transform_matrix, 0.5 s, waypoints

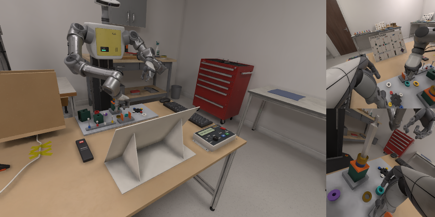R 668 -133 73, -10 -4 -99, -35 94 0, 23, tips 15 23 122, 17 78 124, 7 47 80, -11 44 71. L 597 80 244, 0 -41 -91, -100 0 0, 22, tips 15 -24 122, 17 -77 123, 7 -47 80, -11 -43 71. Base. Camera 1585 -525 557, -70 58 -42, 60 80 10
right matrix: -0.933 -0.348 -0.097 0.668 -0.346 0.938 -0.035 -0.133 0.103 0.001 -0.995 0.073; gripper: 0.023; thumb: 0.015 0.023 0.122; index: 0.017 0.078 0.124; middle: 0.007 0.047 0.080; ring: -0.011 0.044 0.071
left matrix: 0.000 -1.000 0.001 0.597 -0.910 0.000 -0.414 0.080 0.414 -0.001 -0.910 0.244; gripper: 0.022; thumb: 0.015 -0.024 0.122; index: 0.017 -0.077 0.123; middle: 0.007 -0.047 0.080; ring: -0.011 -0.043 0.071
base: 0.000 0.000 0.000

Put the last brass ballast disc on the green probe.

right matrix: -0.934 -0.345 -0.097 0.647 -0.343 0.939 -0.037 -0.142 0.104 -0.002 -0.995 0.021; gripper: 0.022; thumb: 0.015 0.024 0.122; index: 0.017 0.077 0.124; ring: -0.011 0.043 0.070
left matrix: 0.000 -1.000 0.001 0.597 -0.911 0.000 -0.413 0.080 0.413 -0.001 -0.911 0.244; thumb: 0.015 -0.023 0.123; index: 0.017 -0.078 0.123; middle: 0.007 -0.048 0.079; ring: -0.011 -0.044 0.071
